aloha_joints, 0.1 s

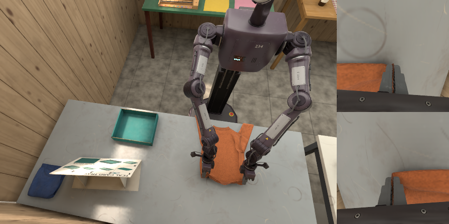R joints 71 8 -122 43 -28 -14 43, 698 -111 34, 56 0 -83, -83 -1 -56, 3. L joints 73 10 -125 47 -27 -14 46, 694 131 34, 56 1 -83, 83 1 56, 3. Torso joints 833. Base. Camera 924 -258 1231, -46 -11 -88, -18 98 -3
[1.271, 0.174, -2.184, 0.814, -0.468, -0.246, 0.808, 0.02, 1.241, 0.132, -2.128, 0.752, -0.487, -0.245, 0.746, 0.02, 0.833, 0.000, 0.000, 0.000]

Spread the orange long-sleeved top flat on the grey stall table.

[1.209, 0.160, -2.144, 0.734, -0.373, -0.296, 0.730, 0.00, 1.199, 0.103, -2.149, 0.676, -0.383, -0.271, 0.725, 0.00, 0.832, 0.000, 0.000, 0.000]
